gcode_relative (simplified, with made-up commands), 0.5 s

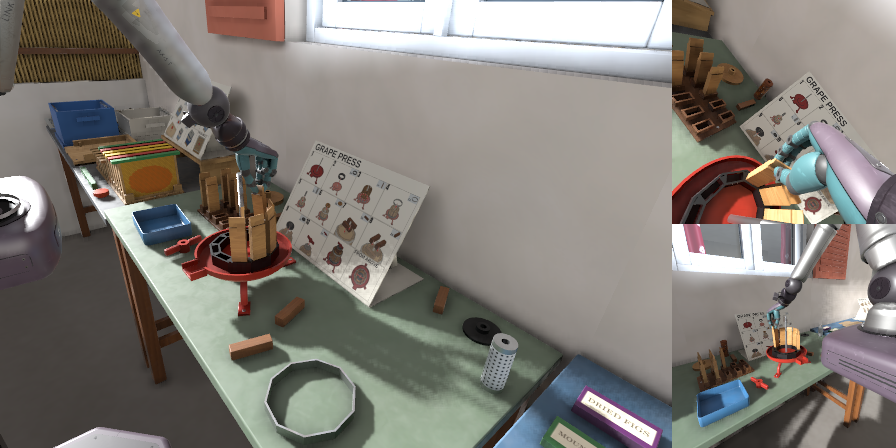R 550 52 217, 6 -5 -100, 94 35 4, 2, tips 15 38 124, 23 54 125, 6 55 125, -10 43 56, -22 41 51. Base. Camera 160 -727 569, 56 69 -46, 79 -61 5

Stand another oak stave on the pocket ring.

G91 G1 X2.3 Y-6.5 Z-5.9 A2.8 B1.3 C-0.1 S0.3
